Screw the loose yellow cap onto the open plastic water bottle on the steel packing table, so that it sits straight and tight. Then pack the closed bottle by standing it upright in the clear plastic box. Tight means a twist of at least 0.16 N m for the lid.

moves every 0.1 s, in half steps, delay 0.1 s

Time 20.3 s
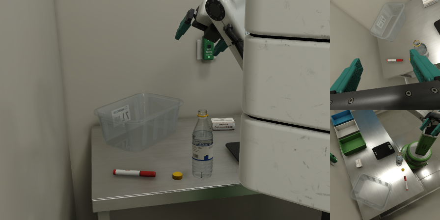C519 R518541501464558573590543510094e577580450

hold
R499506502498502504500
R497514507496506509500
R495526513492512514500
R491536518490518520500
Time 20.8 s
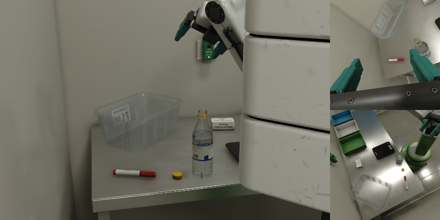C519 R518543502464558573588547506094e577581450

R490542520488520525500
R489548521487522527500
R489548521486522529500
R488550523486522529500
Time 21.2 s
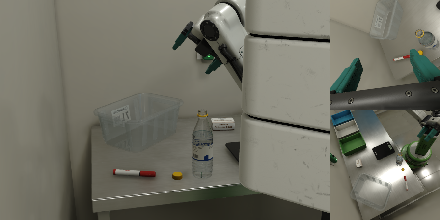C519 R516553506464558573578562489094e578588452

R488550523486522529500e509532506
R488550523486524529500e509530504
R489550521485524526500
R489550521483522526500
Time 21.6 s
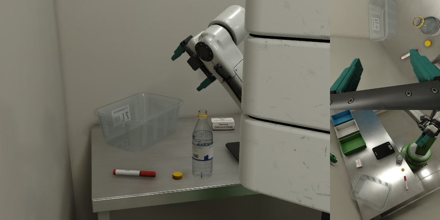C519 R513565512465559573557575467094e580597454

R489552521481522525500
R490554520476522521500
R492554520474524517500
R492554520471524512466
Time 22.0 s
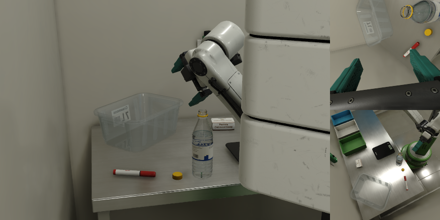C519 R511576516467565569538576447094e580601457

R491554518470522509500e492488503
R491554518469522507500e490482503
R491556516468522504500
R493556517467522502500
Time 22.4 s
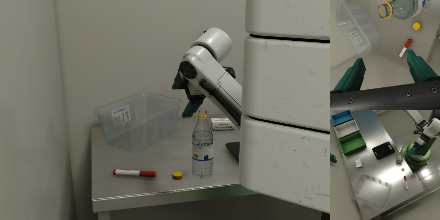C519 R509586520473576560525565428078e579599457

R494556515468522500500
R492554514467520497500
R492556514467522495500
R495554513468522494500
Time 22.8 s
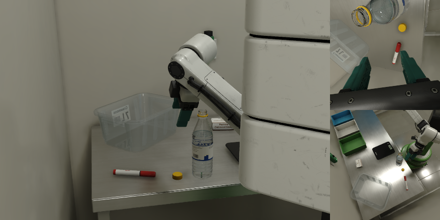C519 R507600523483590541511543410060e575594462

R495554513469522492500
R495554513469522492500e482472527
R495554513471526492500
R494554510473528493500
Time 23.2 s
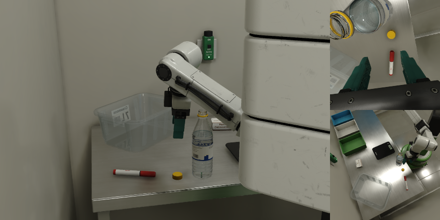C519 R506612526494597522496522402060e571588469

R495554513475528492500
R495552511478528491500
R495554511480532492500
R495554511482534491500
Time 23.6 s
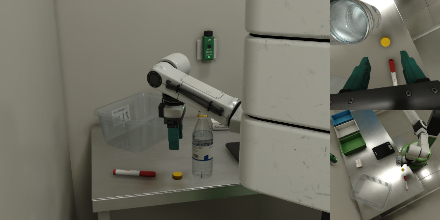C519 R505623529504600505475506403060e567585478

R496548509486532492500
R495542507490528494500
R496534505493522495500
R498524506496516498500
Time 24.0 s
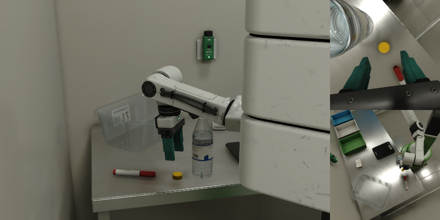C519 R504633530509599496456500410060e566585486

R499512502498510499500
R500506500
R500500500
hold
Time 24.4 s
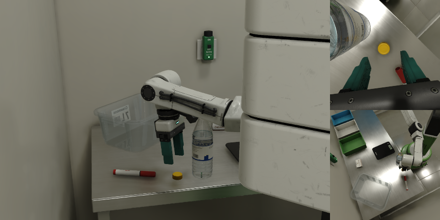C519 R504635530509599494452500412060e566585487

hold
hold
R504514500500500500485
R507530499
R510548497
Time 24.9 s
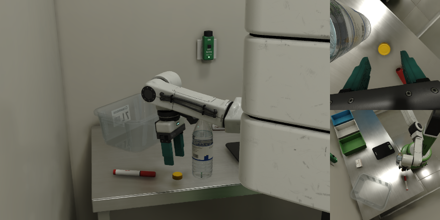C519 R504638531509599494452500412060e567587486

R508554497e510526491
R507550499e509522493
R503536499e505512498
R500524500e504508500
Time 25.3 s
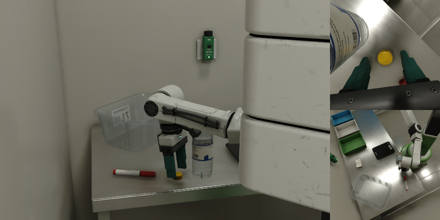C519 R506647530509599495452500412060e568591486

R500512500e504508502
R500504500e502504501
hold
R501500498500500500460
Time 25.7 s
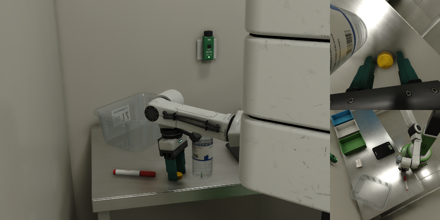C519 R506649530509599494452500412045e568592486

R500500500500500500460
R500500500500500500464
hold
hold
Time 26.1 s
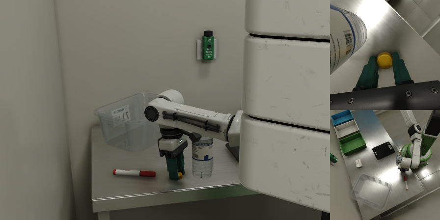C519 R506649530509599495452500412030e568592486

hold
R500478500
R500456500
R500430500500492500500
R502414501500484500500
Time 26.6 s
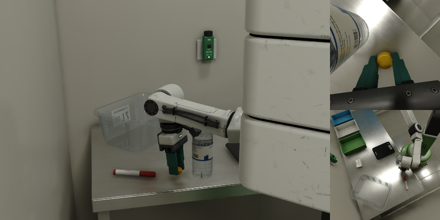C519 R506641530509599495454500411030e567589485

R500398500500474500500
R500392500500466500500e489446495
R500388500500462500500e488428493
R503388499500460500500e489418489
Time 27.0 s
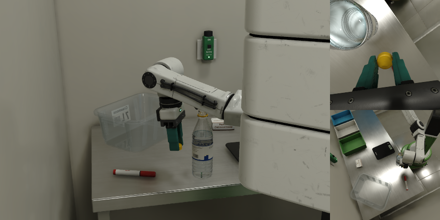C519 R506619530510599497475499403030e565578484

R506390500501460498500e494414489
R514392502501460498500
R535400505500460500500
R554414511500460500500
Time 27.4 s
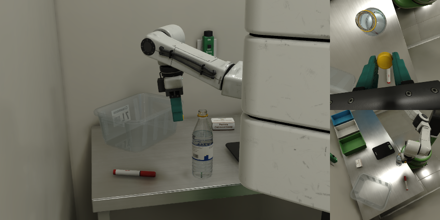C519 R508599530510599500501500400030e564565482

R568442513500462500500
R570470513501462498500
R558492511501460498500
R540500508501458498500
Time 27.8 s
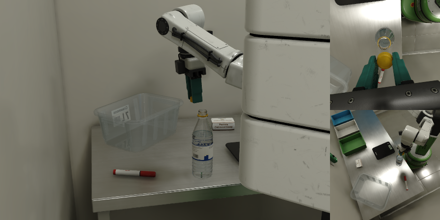C519 R523588533509600503532500405030e566562473

R522502505501448498500
R507502503501434498500
R500502500500418500500
R501502498500406500500
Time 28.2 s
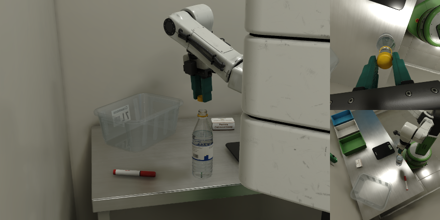C519 R525588534508599507566500425030e566565471

R500498500500400500500
R500500500500400500500
R500500500500416500500
R500500500500436500500
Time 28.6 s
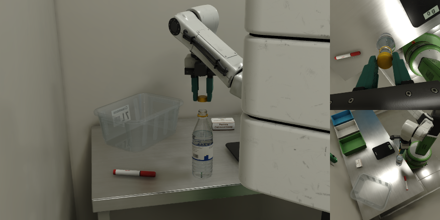C519 R525588534501599511600500492030e567570469

R500500500500464500500
hold
hold
hold
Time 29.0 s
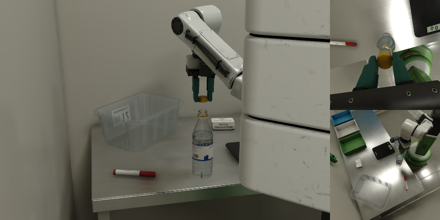C519 R525589534499599511600500508030e567571469

R500512500e503488486
R500526500e508488475
R501532498e508490475
R502530501e506490481
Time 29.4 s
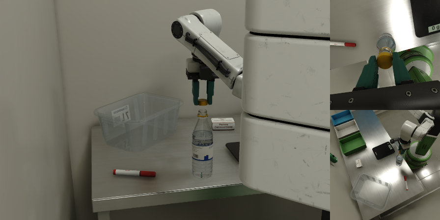C519 R525593534499599511600500507030e568569466

R500524500e503490486
R501520498e505498489
R501518498e504500491
R500514500500504500500e504496491
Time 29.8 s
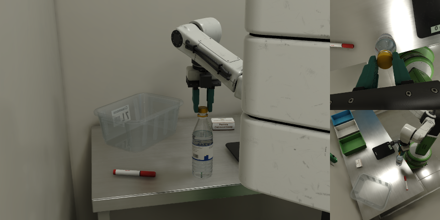C519 R526597534499599511600500507030e569568464

R500510500500522500500e502498496
R500508500500548500500e499498502
R500510500498576499500e495498511
R500510500498596499500e495486511
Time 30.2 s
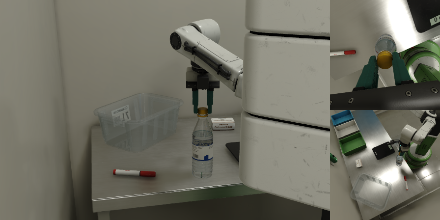C519 R525598534503599510597500476030e569566464

R500510500500604500500e494474509
R500510500500606500500e494482510
R502510501499608502500
R501510498499608502500
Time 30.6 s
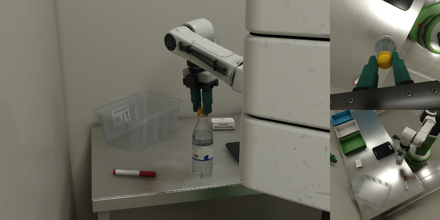C519 R526598534509599506554500416030e568562467

R501510498500608500500
R500510500500608500500
R500512500499608502500
R501512498500608500500
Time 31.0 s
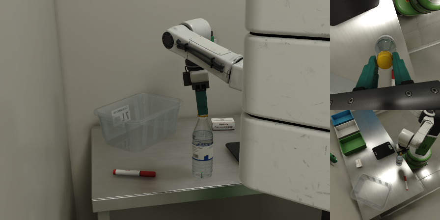C519 R526598534510599498479500402030e567561471

R500514500500608500500
R500516500500608500500
R501516498500608500500
R501518498500608500500
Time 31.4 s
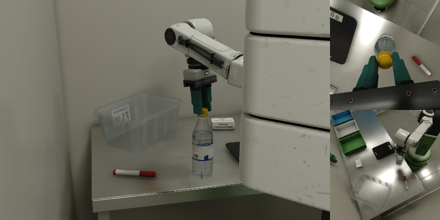C519 R525598534506599491417500445030e566560472

R501518498500608500500
R501520498500606500500
R499522497500606500500
R499522497499608497500
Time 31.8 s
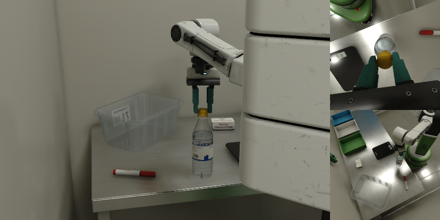C519 R525598534497599490402499518030e567560470

R499524497499608497500
R499524497500608500500
R499526497498608499500
R499528497498608499500
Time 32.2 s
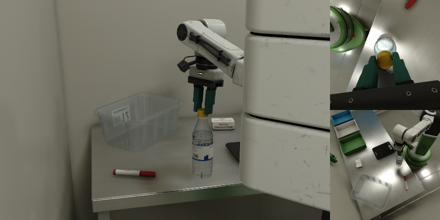C519 R526598534490599494443499582030e568561466

R499528497499606497500
R499530497498606499500
R498530499498608499500
R500530500498606499500
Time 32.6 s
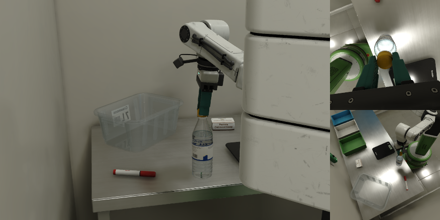C519 R525598534489599502515499599030e569563463

R500530500498588499500
R501530498498564499500
R499530497498536499500
Re508444486
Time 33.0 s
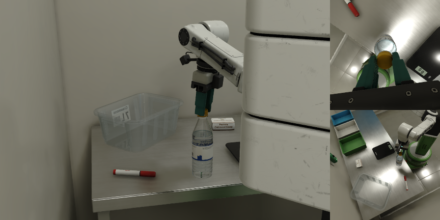C519 R526599534490599508558499581030e570565461

hold
hold
R499530497497502497500
hold
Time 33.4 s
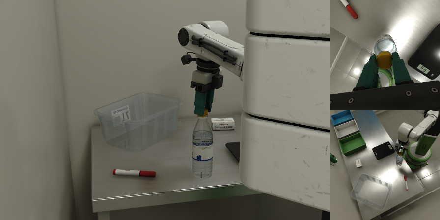C519 R525599534491599508559499580030e571556459

hold
R500516500
R500504500496500498514
R501500498
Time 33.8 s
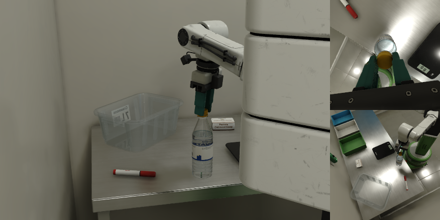C519 R525598534491599507559499580030e571556459

hold
R499500497
hold
hold
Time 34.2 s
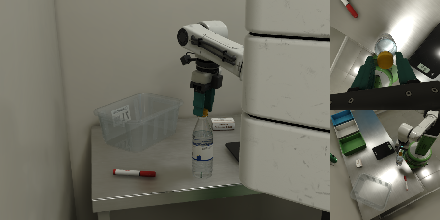C519 R525599534491599506559500580044e571556460

R502500501500494500510
R500500500504458502500
R500500500507416505500e506492491
R500500500510396506500
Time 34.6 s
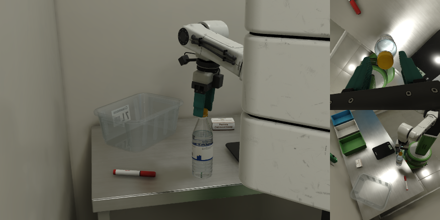C519 R525599534488599506533499594054e571555459

R502500501511400509500
R498500499508436518500e504490491
R498502499499474528500
R496502498493494534500
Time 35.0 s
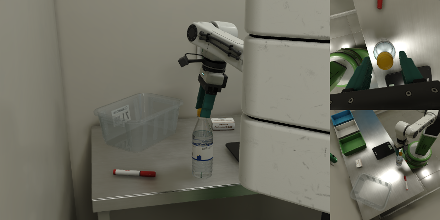C519 R525598534473596502486494599054e572553457

R496504500492498536500
R496502500492500536500
R496502498492500536500e506478496
R496500498492498536500
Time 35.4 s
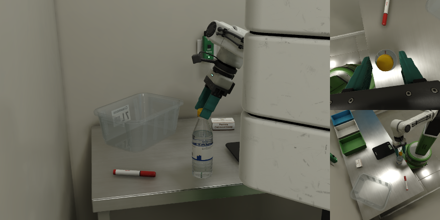C519 R524599534449586496486496599054e573549455

R496500498492498536500
R496500498491498533500
R496500500491498533500
R496498500492498536500
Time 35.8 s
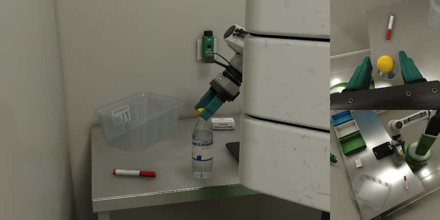C519 R523599533430570491485499599054e573546457

R496496498493500534500
R496496498493500527500
R498498499494498519500
R498500499498500510500
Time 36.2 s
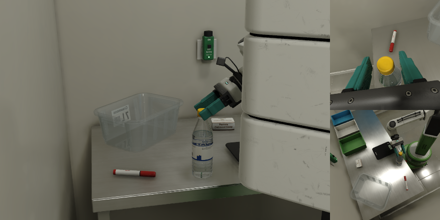C519 R522599533417554487485500599054e572545460

R500500500
R500500500500500500500
hold
R500500500500500500460
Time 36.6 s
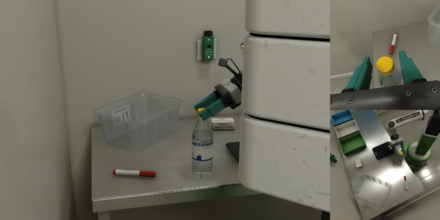C519 R522599533416553487485500599054e572545461

R500500500500500500460
R500500500500500500460
R500500500500500500460
R500500500500500500460
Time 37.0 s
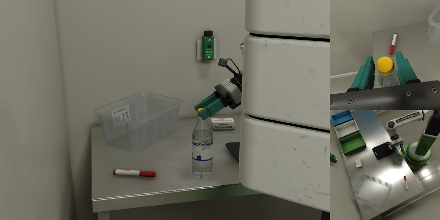C519 R522599533416553487485500599038e572545461

R500500500500500500466
hold
hold
R500496500
R500478500
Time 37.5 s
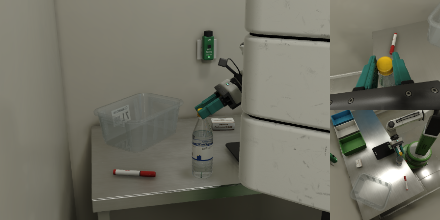C519 R522599533416553487485500599030e572545461

R500456500
R501430498
R501410498
R500394500
